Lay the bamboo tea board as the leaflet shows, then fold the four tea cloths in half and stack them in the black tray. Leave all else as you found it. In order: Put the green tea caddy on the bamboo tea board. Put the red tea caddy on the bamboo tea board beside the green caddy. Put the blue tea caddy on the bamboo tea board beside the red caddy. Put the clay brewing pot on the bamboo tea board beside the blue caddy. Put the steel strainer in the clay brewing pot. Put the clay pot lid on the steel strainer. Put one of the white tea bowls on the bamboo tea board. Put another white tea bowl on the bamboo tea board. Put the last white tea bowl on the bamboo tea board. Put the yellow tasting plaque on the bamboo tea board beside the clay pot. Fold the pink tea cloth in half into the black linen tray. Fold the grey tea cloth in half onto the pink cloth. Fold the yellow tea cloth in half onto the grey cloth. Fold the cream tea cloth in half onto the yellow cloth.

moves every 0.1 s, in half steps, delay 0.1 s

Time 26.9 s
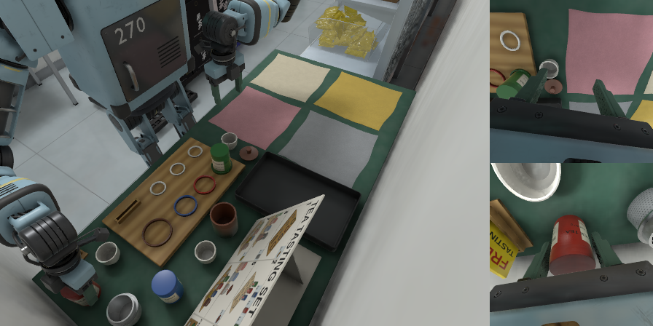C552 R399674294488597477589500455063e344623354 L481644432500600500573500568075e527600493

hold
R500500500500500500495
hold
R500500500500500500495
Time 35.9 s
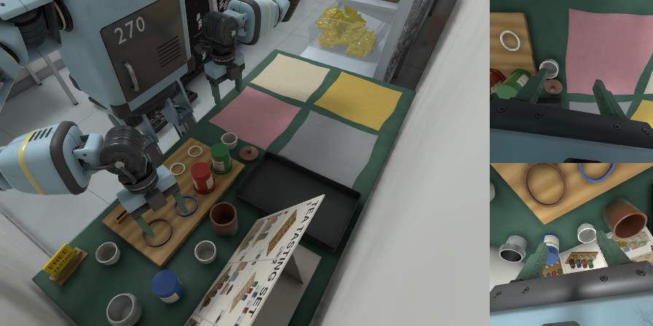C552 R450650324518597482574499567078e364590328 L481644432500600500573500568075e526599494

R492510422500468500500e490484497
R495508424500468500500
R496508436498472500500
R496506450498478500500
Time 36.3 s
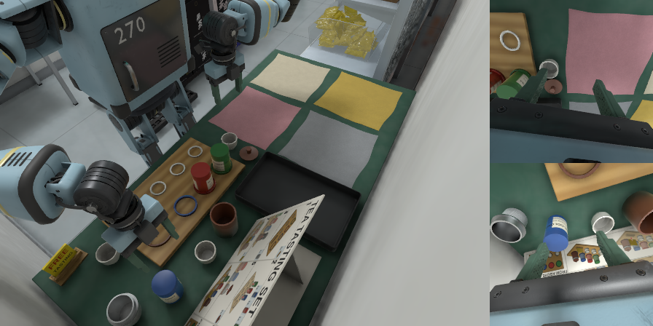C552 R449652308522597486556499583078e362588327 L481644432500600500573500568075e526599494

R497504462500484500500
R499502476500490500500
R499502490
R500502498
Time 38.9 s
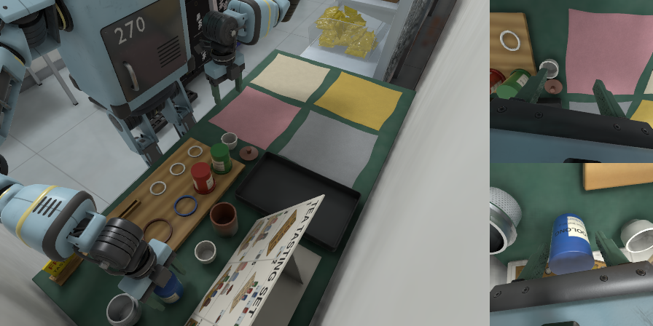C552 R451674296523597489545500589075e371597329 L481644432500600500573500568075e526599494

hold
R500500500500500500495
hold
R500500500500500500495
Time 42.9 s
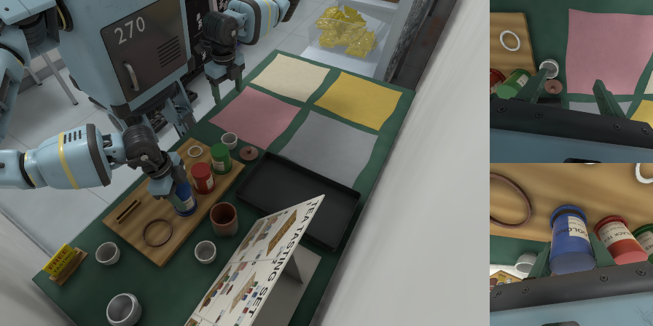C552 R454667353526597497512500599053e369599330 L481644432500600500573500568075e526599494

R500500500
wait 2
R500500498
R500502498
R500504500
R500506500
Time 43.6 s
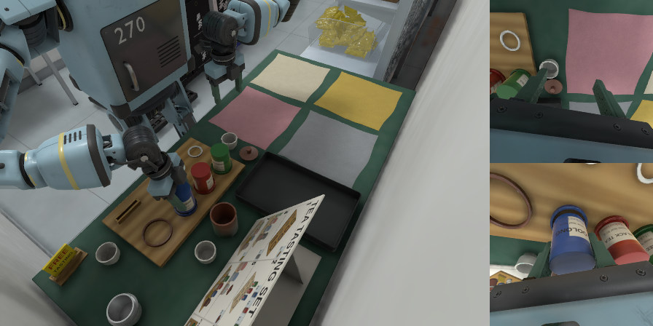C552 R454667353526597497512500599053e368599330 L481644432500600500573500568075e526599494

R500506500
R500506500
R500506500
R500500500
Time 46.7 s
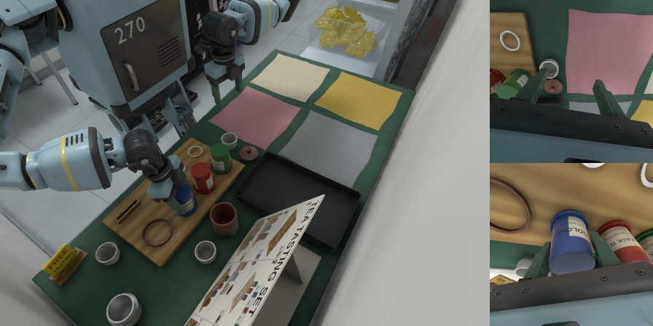C552 R453670353526597497512500599068e368600331 L481644432500600500573500568075e526599494

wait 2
R500496500
R500490500
R500480500500500500503
R500470500
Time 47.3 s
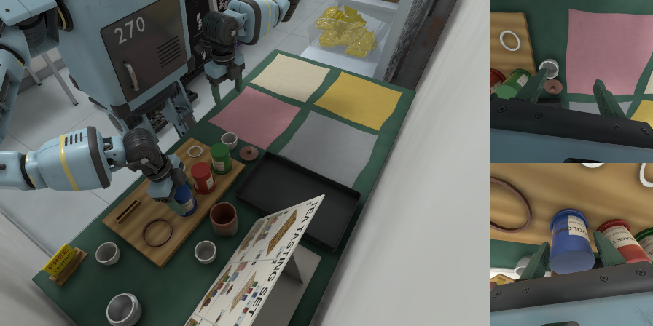C552 R453669353526597497512500599070e368600331 L481644432500600500573500568075e526599494

R500458500500500500507
R500448500
R500446500500500500507
R500452500
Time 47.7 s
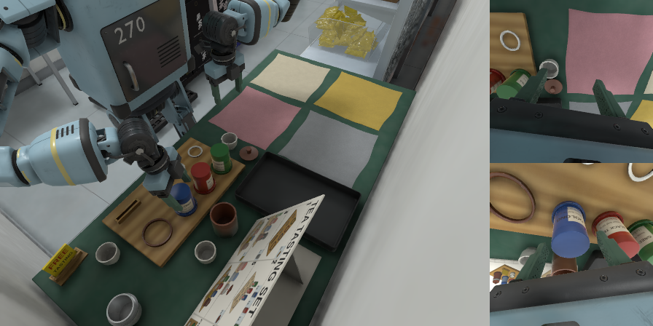C552 R453660353526597497512500599079e367596329 L481644432500600500573500568075e526599494

R500462500500498500504
R500474500
R500484500
hold
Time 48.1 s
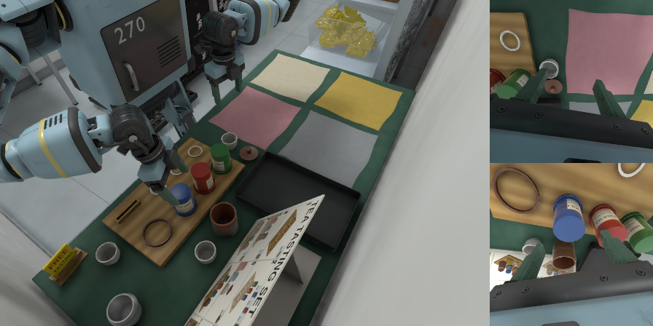C552 R453652353526596497512500599090e367593328 L481644432500600500573500568075e526599494

hold
hold
R502500498
R509498495500502500500
R525494487496506500500
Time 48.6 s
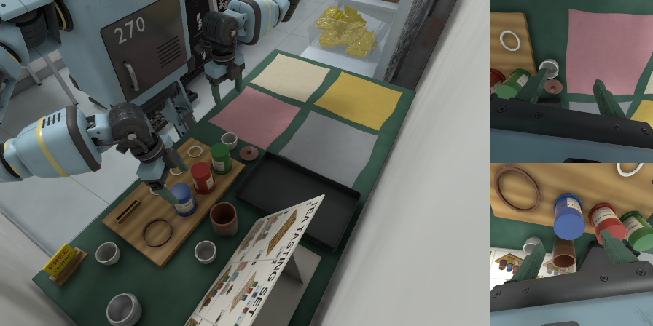C552 R454651353526597497512500599090e367593328 L481644432500600500573500568075e526599494

R541492477494510499500e533522506
R555488469492512497500e544536511
R562486464492518499500e555544517
R564486464494524501500e563550522
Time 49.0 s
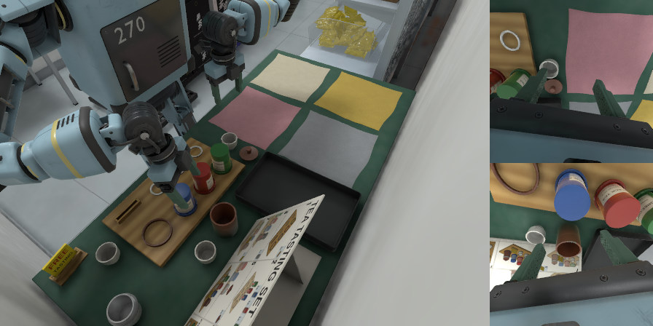C552 R463649347526596490519505598090e374597329 L481644432500600500573500568075e526599494

R560484466498526502500e566552530
R551494471502530504500e565556536
R541498477505532507500e564552542
R529506486509530511500e560548545
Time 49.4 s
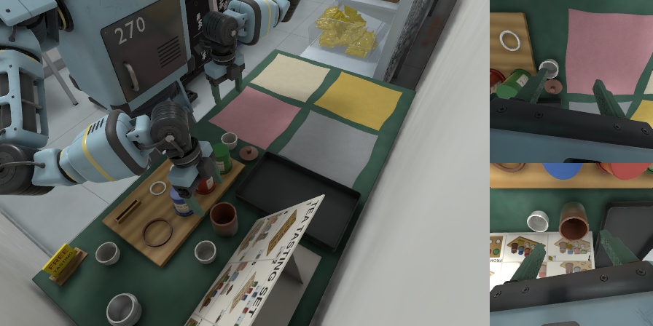C552 R475646340521597485539505592090e388608335 L482644432500600500573500568075e526599493

R518512496513528510500e552544546
R508518501514524512500e539538541
R502516504511520511500e533528536
R501512506509514509500e521518526
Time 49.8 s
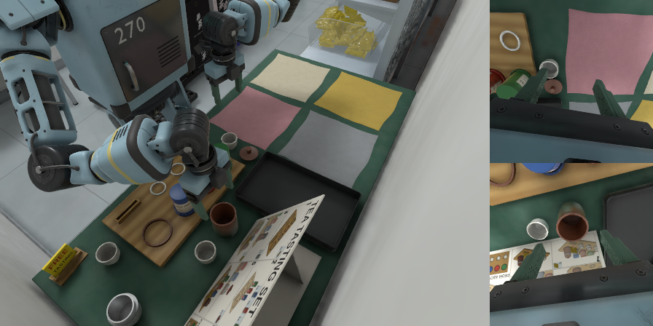C552 R478649339510599492556501583090e399618345 L481644432500600500573500568075e526599493

R500508504e512510513
R500504502
R500500500500500500500
R500498500
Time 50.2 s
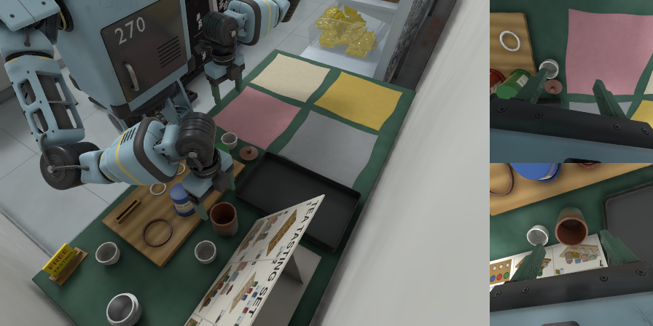C552 R478651340507600495560500580090e402621348 L481644432500600500573500568075e526600493

hold
R500502500
R500504500
R502510498e495494495
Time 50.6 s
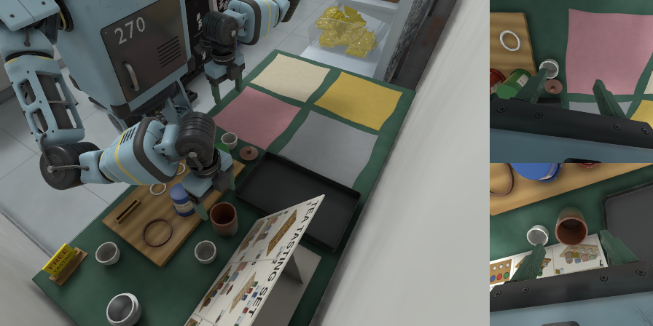C552 R478651340507600495560500580090e402620348 L481644432500600500573500568075e526599493

R502518498e495496495
R503522496
R504532498
R506534497500500500497
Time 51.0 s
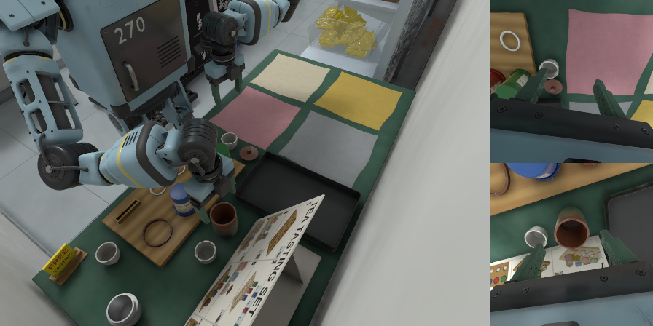C552 R479655340507600495560500580090e401620348 L481644432500600500573500568075e526599494

R504540498500502500497
R504540498
R504542498
R504540498
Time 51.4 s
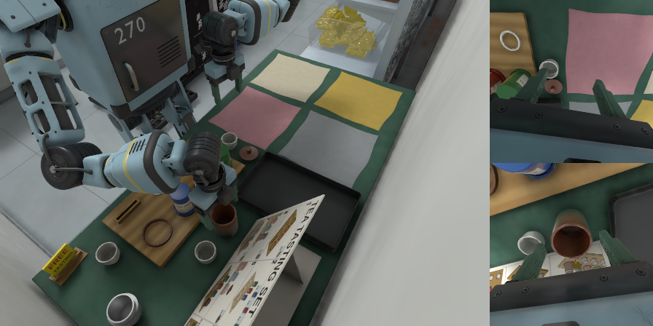C552 R480663339507600495560500580087e401622350 L481644432500600500573500568075e526599493

R504540498
R502536498
R502530500
R500524500
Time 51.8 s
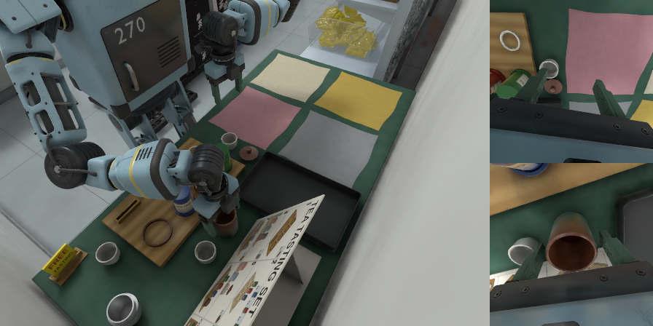C552 R480672338507600495560500580087e401624352 L482644432500600500573500568075e526599493

R500516500
R500510500
R502504500
hold
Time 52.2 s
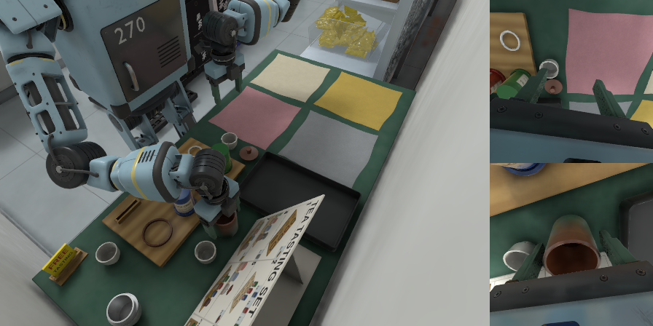C552 R480675338507600495560500580087e401625352 L481644432500600500573500568075e526599493

hold
R500500500500500500494
hold
R500500500500500500494
hold
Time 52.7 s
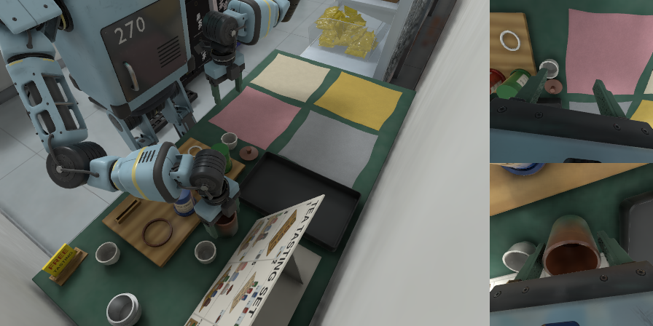C552 R481675338507600495560500580081e401625353 L481644432500600500573500568075e526599493

R500500500500500500494
hold
R500500500500500500494
hold
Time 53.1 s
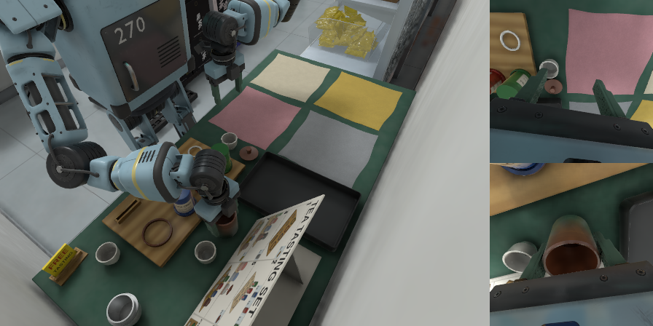C552 R481675338507600495560500580070e401625353 L481644432500600500573500568075e526599493

hold
hold
R500490500500500500494
R500480500
R500464498
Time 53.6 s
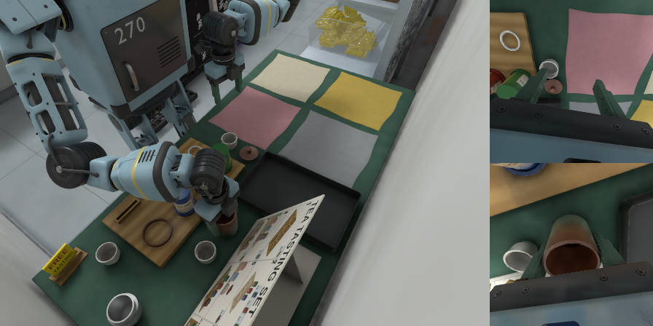C552 R481674338507600495560500580068e401625352 L481644432500600500573500568075e526599493

R496452497
R487448492500504500500
R476450485500508500500
R463462474500514500500
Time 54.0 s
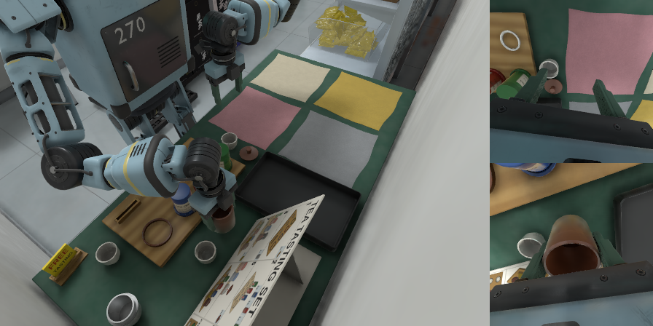C552 R479664337507600495562500578068e400623350 L482644432500600500573500568075e526599493

R449474466500518500500
R439488463500520500500
R433494462500522500500
R428498469500524500500
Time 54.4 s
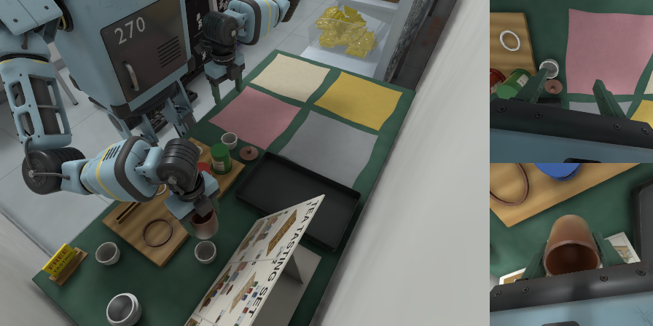C552 R467659330506600493572500570068e392622347 L482644432500600500573500568075e526599494

R427500483500524500500
R425504499500524500500e427502497
R423504510502524500500
R426506517502524502500
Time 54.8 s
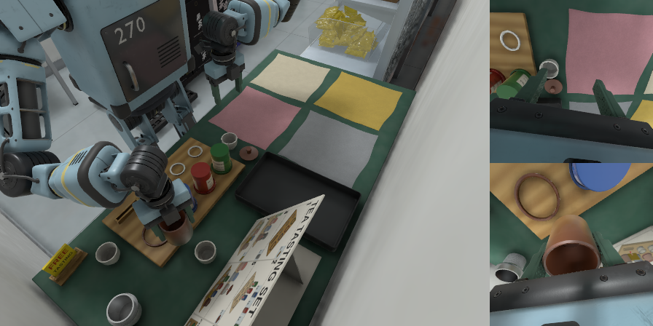C552 R451659328506600492583500556068e377623345 L482644432500600500573500568075e526599494

R428510521500522502500
R442516519500518500500
R455520514500512500500
R471524510500508500500
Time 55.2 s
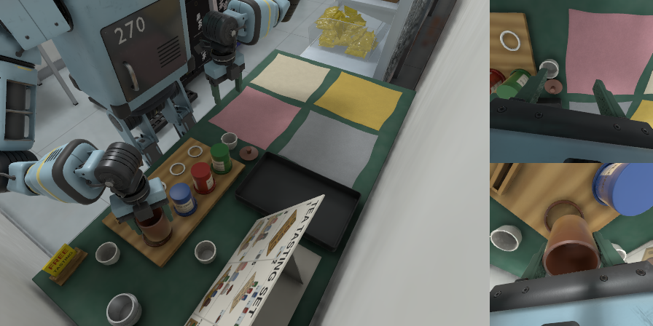C552 R437662332504600492591499542068e362624348 L481644432500600500573500568075e526599494

R485524506500504500500
R494520501
R500512500
R500506502
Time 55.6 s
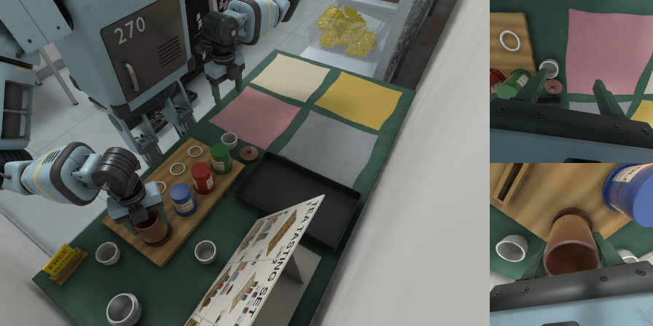C552 R434667332504600492592500540068e357625350 L481644432500600500573500568075e526599494

hold
R500500500
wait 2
R504500501
R506502501
